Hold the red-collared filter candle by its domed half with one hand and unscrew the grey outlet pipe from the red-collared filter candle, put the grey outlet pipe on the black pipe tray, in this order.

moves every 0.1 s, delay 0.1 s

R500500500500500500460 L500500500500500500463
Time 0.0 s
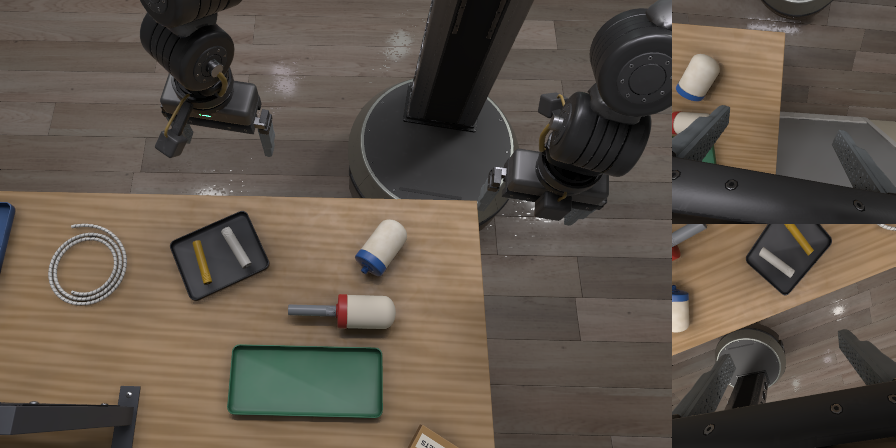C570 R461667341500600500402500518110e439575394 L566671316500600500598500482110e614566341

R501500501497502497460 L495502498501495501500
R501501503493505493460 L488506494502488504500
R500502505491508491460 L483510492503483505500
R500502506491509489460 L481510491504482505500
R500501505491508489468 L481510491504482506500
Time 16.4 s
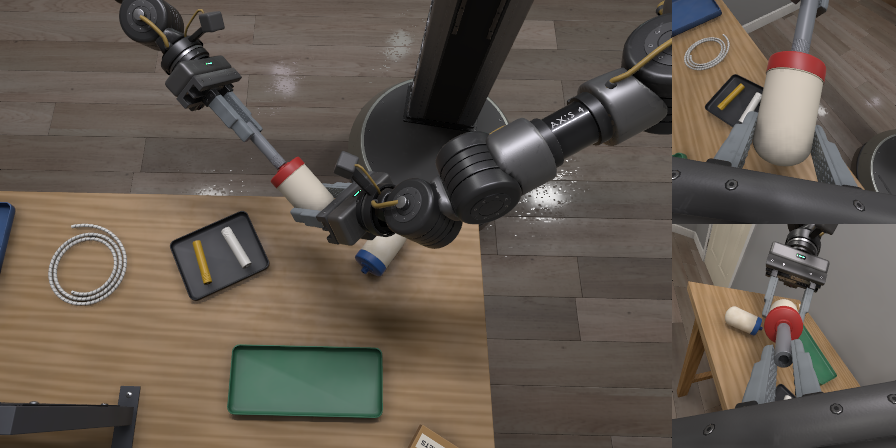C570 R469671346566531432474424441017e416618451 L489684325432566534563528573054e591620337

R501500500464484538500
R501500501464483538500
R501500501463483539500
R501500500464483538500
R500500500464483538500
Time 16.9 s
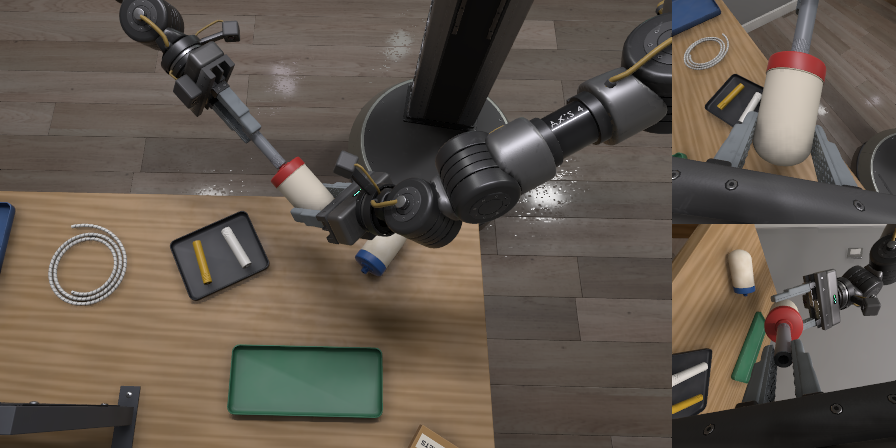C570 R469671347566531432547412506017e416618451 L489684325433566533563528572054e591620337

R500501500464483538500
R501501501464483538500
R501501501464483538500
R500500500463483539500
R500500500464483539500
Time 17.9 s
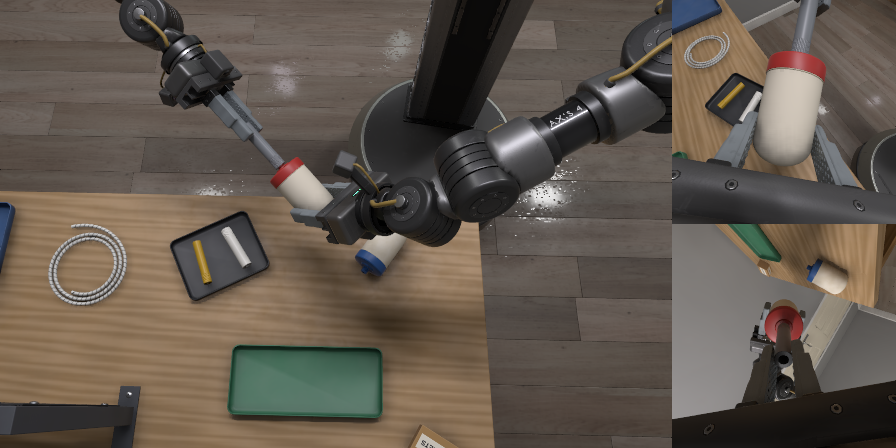C570 R469671347566531432531572562017e416614449 L489684325433566533563528573054e591620337

hold
R500499500500500501500
hold
hold
hold
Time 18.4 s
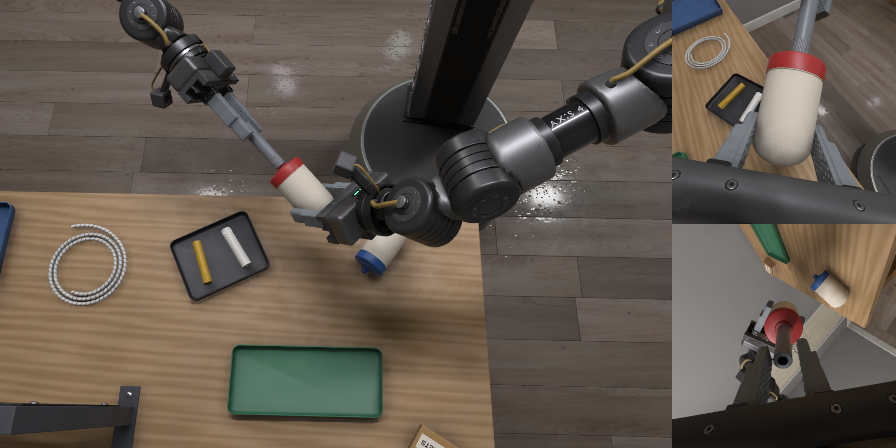C570 R468671347566532432521579557028e416612448 L489684325432566533562527573054e591620337

hold
R501500501515507484500
R501500501530514469500
R500500500535517463500
R500499500536518462500
R501500500536517462500
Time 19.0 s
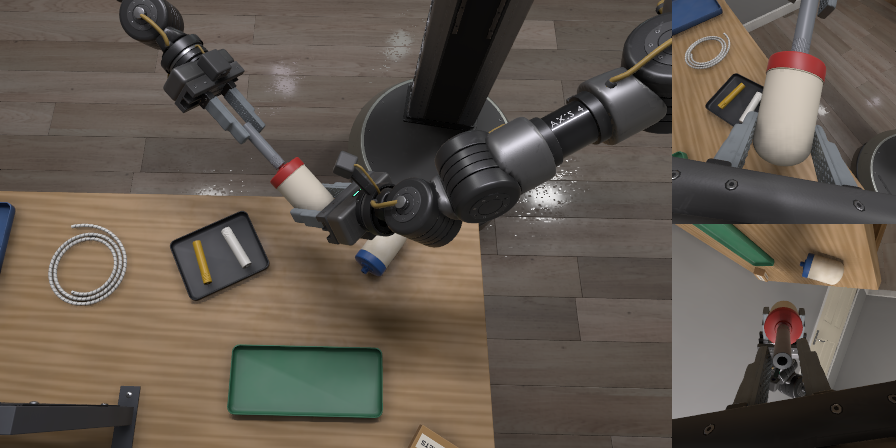C570 R469671347566531432555542572028e416615449 L489684325432566533562527573054e591620337

R501500500536517463500
R500500500537517463500
R500499500537517462500
R501499500536518462500
R500500500536518463500
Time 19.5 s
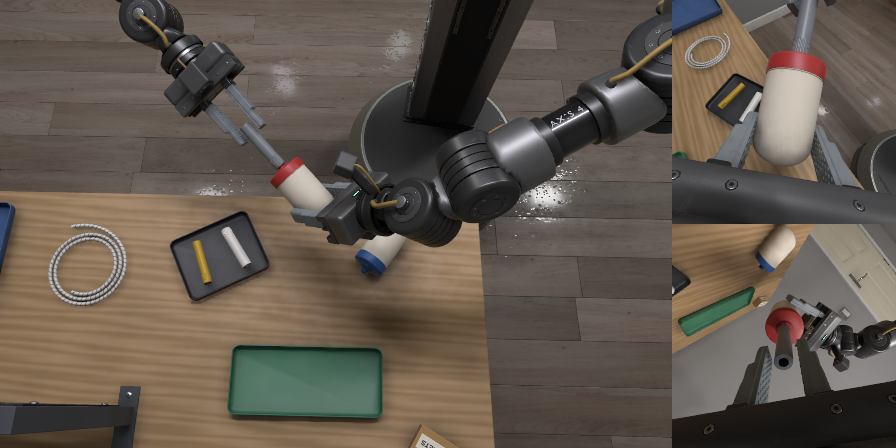C570 R469671347566531432572448546028e416617451 L489684325432566533562527573054e591620337

R500500501536517463500
R501499501536517463500
R501500500537517462500
R500500500536517462500
R500499500536517462500
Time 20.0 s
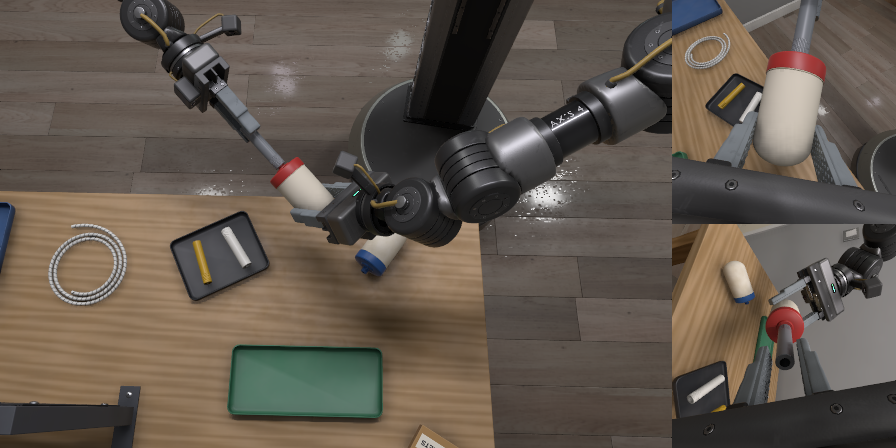C570 R469671347566531432520405475028e416617451 L489684325432566533562527573054e591620337

R500499500537517462500
R501500501537517463500
R501500500537518463500
R500499500537518462500
R500499501536517462500
